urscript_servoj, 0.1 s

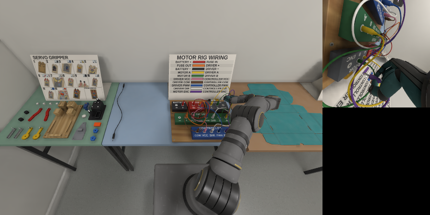R joints 30 71 -35 53 -83 -104 -14, 560 -240 116, 86 26 -45, -26 96 5, 1, tips 14 29 90, 16 46 91, 5 38 53. Torso joints 556. Base. Head 0 52. Camera 15 158 702, 62 0 -79, 0 -100 0
servoj([0.5265, 1.2466, -0.6093, 0.9240, -1.4428, -1.8190, -0.2522])
rq_move(253)
set_thumb([0.014, 0.029, 0.090])
set_index([0.016, 0.046, 0.091])
set_middle([0.005, 0.038, 0.053])
set_torso([0.556])
set_base([0.000, 0.000, 0.0000])
set_head([-0.0007, 0.9068])

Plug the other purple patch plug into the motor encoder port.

servoj([0.5305, 1.2571, -0.6039, 0.9217, -1.4373, -1.8185, -0.2639])
rq_move(255)
set_thumb([0.017, 0.046, 0.080])
set_index([0.020, 0.030, 0.080])
